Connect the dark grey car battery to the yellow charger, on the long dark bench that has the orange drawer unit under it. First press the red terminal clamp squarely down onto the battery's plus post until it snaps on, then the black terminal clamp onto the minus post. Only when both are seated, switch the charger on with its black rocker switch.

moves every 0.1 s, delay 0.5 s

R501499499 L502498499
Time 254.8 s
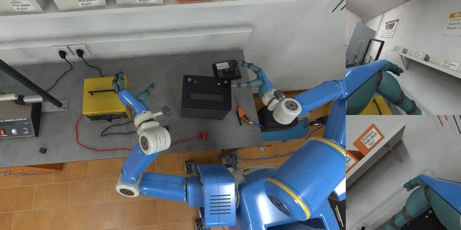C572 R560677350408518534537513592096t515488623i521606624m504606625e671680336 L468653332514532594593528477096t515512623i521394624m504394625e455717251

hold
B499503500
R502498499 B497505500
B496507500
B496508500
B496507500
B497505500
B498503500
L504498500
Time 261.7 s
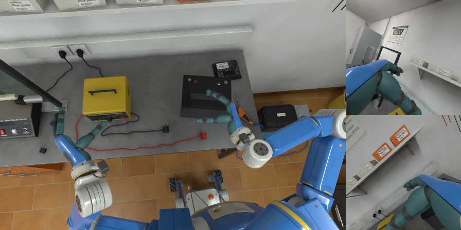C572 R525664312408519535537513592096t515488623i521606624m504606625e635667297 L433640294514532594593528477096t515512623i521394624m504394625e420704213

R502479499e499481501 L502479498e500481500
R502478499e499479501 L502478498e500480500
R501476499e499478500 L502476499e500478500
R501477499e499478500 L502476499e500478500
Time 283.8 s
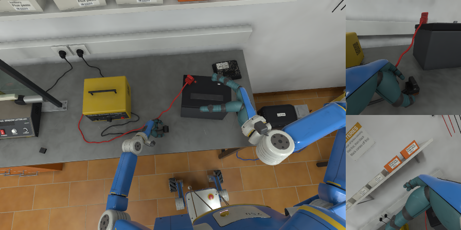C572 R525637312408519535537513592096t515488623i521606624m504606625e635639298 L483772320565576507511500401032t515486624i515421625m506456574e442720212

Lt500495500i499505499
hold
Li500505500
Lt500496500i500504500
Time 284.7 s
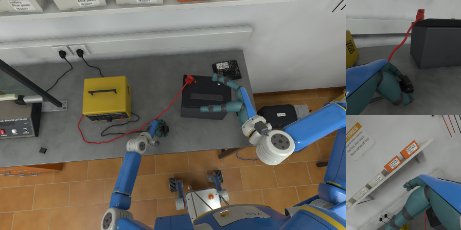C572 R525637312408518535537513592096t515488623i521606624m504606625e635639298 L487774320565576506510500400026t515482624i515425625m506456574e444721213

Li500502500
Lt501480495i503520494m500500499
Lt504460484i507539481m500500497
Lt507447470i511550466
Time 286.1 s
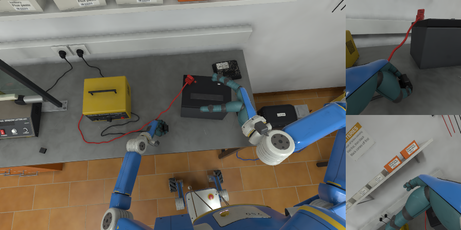C572 R525637312408518535537513592096t515488623i521606624m504606625e635639298 L487774320565576506510500400010t515467622i514428625m507456568e444721213

L501453492t507458473m500499498
L503446492
L505443494500499500500
L509444497500498500500
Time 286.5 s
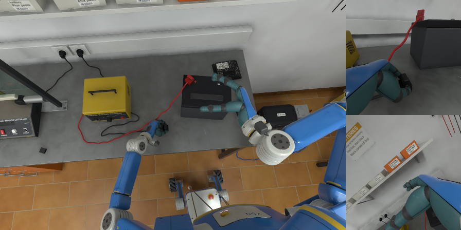C572 R525637312408519535537513592096t515488623i521606624m504606625e635639298 L487773320565576506510500400009t516466622i514426625m507456565e443721213

L514444500500497500500
L521447505500495500500
L527451510500493500500
L534458516500491500500
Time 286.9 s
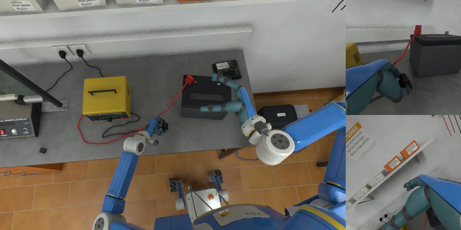C572 R525637312408518534537513592096t515488623i521606624m504606625e635639298 L487756318565576507510500400009t516465622i514426625m507455562e437715210

L539466521500490500500
L543474525500489500500
L545480528500488500500
L546484529500487500500
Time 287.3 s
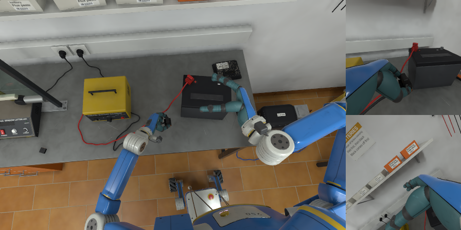C572 R525637312408519535537513592096t515488623i521606624m504606625e635639298 L492733318564576510515500401009t517465622i514426625m507455562e434710212

L546485529501487500500
L547486529501487500500
L547487529500487501500
L546490529500488501500
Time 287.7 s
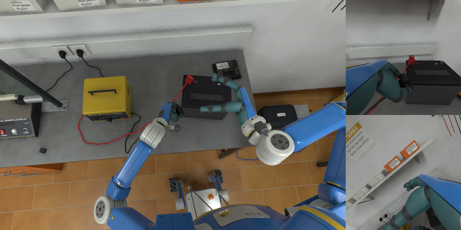C572 R525637312408519535537513592096t515488623i521606624m504606625e635639298 L507719327562576519529500404009t517465622i514426625m507455562e441713229

L546494529501490500500
L544505528501493500500e543491527
L540514526500495500500e537492520
L532517521e527491515
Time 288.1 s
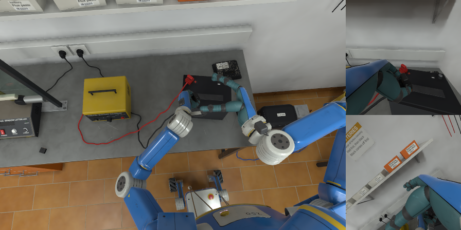C572 R525637312408519535537513592096t515488623i521606624m504606625e635639298 L526713340558575530546500411009t517465622i514426625m507455562e459716249

L523515514e513488513
L511508507e503490508
Le500496504
L499499499
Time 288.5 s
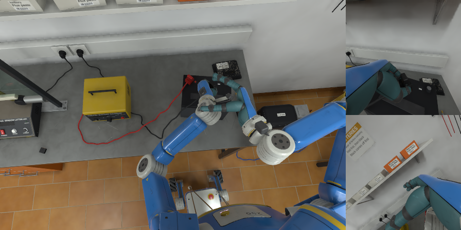C572 R525637312408518535537513592096t515488623i521606624m504606625e635639298 L545712353553576538559500419009t517465622i514426625m507455562e478713264

R499498498
hold
L503499501e501495503
L510500506e504488509
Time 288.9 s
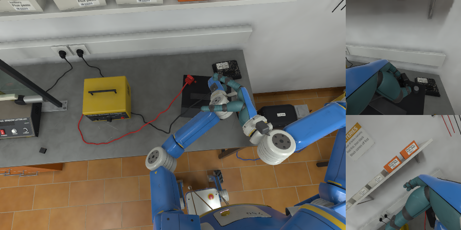C572 R525637312408518535537513592096t515488623i521606624m504606625e635639298 L556718361552576539561500420009t517465622i514426625m507455562e486709269

L516501510501500501500e509485512
L518502511e515488511
L514503509500500500500
L509503505t505459474i513559465
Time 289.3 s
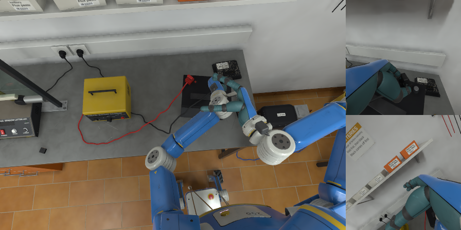C572 R525637312408518535537513592096t515488623i521606624m504606625e635639298 L556718361552576539561500420009t517465622i514426625m507455562e485709269

L505502502
L502502500
L500503499
L499505499
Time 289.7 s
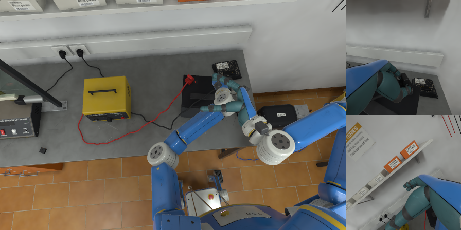C572 R525637312408518535537513592096t515488623i521606624m504606625e635639298 L561720365552576540561501420009t517465622i514426625m507455562e489704273

L499505499
L500505499
L500503498
hold
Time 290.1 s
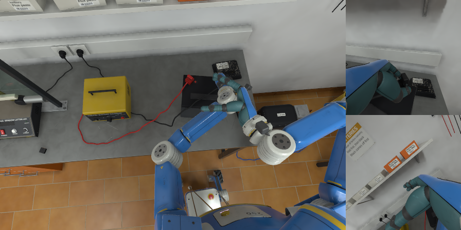C572 R525637312408518534537513592096t515488623i521606624m504606625e635639298 L564721367552576540560500420009t517465622i514426625m507455562e492704274

hold
hold
hold
hold
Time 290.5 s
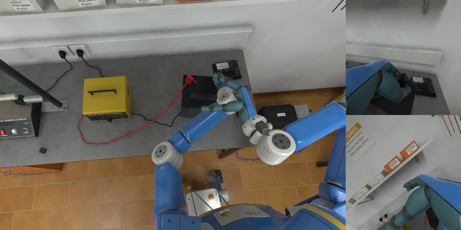C572 R525637312408518534537513592096t515488623i521606624m504606625e635639298 L564724367552576540561500420009t517465622i514426625m507455562e492705273

hold
L499498498
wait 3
L500502498
L500506499
L500508499
L500508498
L499509498
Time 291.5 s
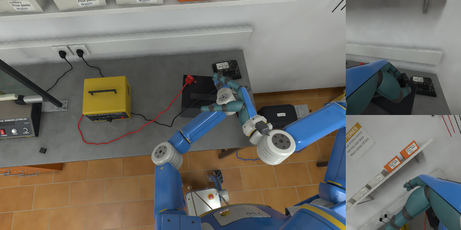C572 R525637312408518535537513592096t515488623i521606624m504606625e635639298 L564725366552576540561500420009t517465622i514425625m507455562e492705273

L499512499
L499515500t503460475
L499519500
L499522500t504460474i512560466
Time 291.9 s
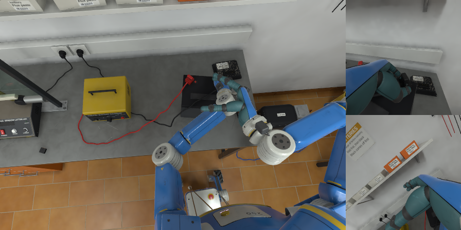C572 R525637312408518535537513592096t515488623i521606624m504606625e635639298 L564727367552576540560501420009t517465622i514425625m507455562e492706272

L499524501
L498523501
Lt503463476
hold
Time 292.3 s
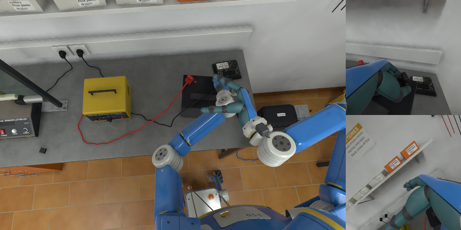C572 R525636311408518535537512592096t515488623i521606624m504606625e635639298 L564728366552575541560502420008t518463621i515424624m507455562e492707271

L497520503
hold
L497516502
L498510501e499498501
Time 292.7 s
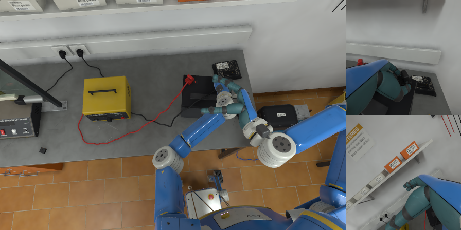C572 R525636311408518535537512592096t515488623i521606624m504606625e635640298 L564729365552574542560503420007t521460620i515420624m507455562e493708271

L498504501
L498499501
L498496500
L498495500
L498495499
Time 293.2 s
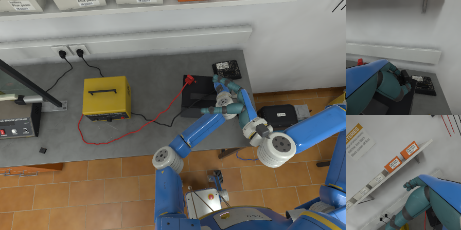C572 R525636311408518535537512592096t515488623i521606624m504606625e635640298 L564729365552574542560504420006t522459620i515420624m507455562e493708271

hold
hold
Lt502479490i505537491
Lt501500500i501500500
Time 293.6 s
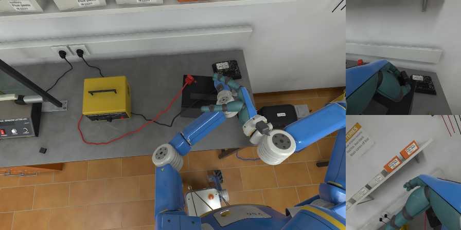C572 R526637312408518535537513592096t515488623i521606624m504606625e635640298 L565729366552576540560501420007t519460620i514421624m507455562e492707272

Lt500501500i500497500
Lt500501499i500494499
Lt500513501i501492500m500501503
Lt499522502m500501506
Lt498519503i501500501
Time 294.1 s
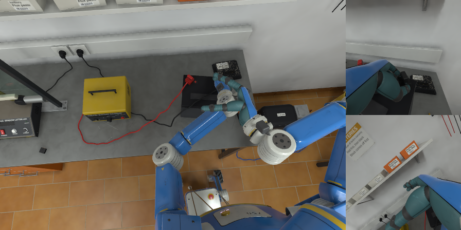C572 R526637312408518534537513592096t515488623i521606624m504606625e635639298 L565728366552576540560501420008t518461621i513421625m507455562e492707272

Lt498510502i501506501m500500506
L498497498i501508501m500500506
L496494494m500500505
L491488491
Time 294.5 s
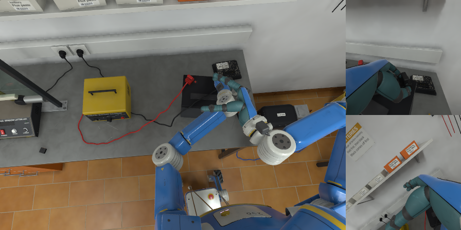C572 R525637312408518534537513592096t515488623i521606624m504606625e635639298 L564728366552576540560500420016t517467621i514416624m507455563e492707272

L486481488
L483476486i500502499
L483478487e482496500
L488484491m500500501
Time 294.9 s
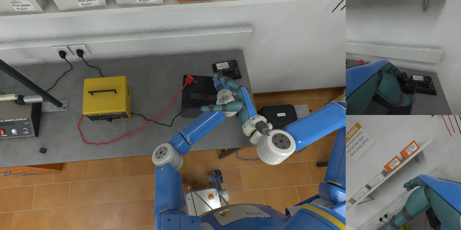C572 R525637312408518534537513592096t515488623i521606624m504606625e635639298 L564728366552576540561500420033t515485624i515418626m507456571e492707272

L495492496
hold
hold
hold
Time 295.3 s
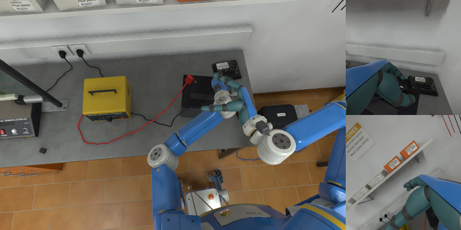C572 R525637312408518534537513592096t515488623i521606624m504606625e635639298 L559721362552576540561500420031t515485625i515421626m507456574e487707271

L486499495500498500500t500495500i500504501
L470499490501497500500
L457499487501496499500t500495500i500505500
L451499485501495499500t500496500i500506500e466507480
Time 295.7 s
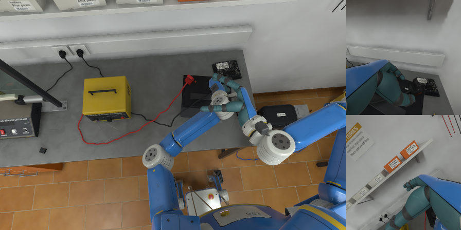C572 R525637312408518535537513592096t515488623i521606624m504606625e635639298 L556717360552576540561500420031t515485625i515421625m507456574e483706271

L447500484501494499500t500496500i500506500e464505478
L448500484501494500500t500496500i500505500e465504477
L449500485500494500500t500495500i500506500e467504475
L449500485500494500500t500495500i500506500e468502474
